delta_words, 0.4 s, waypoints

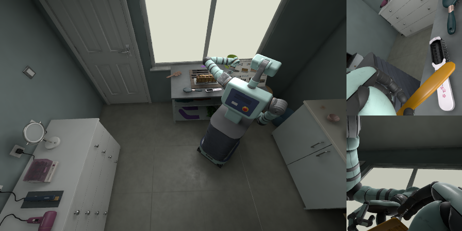R 636 1089 1143, -79 9 61, 4 -98 19, 30, tips 13 18 105, 18 61 105, 4 61 105. L 536 1103 1212, 3 100 -5, 61 2 79, 4, tips 14 -26 91, 15 -48 91, 6 -38 53. Base. Camera 1996, -3 82 57, 100 4 0

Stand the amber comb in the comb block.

R left 9 down 1 away 7 tipaway 0 close 1t500500499i500500500m500499501 L left 1 tipaway 0 close 4t500493497i501506496m500500500
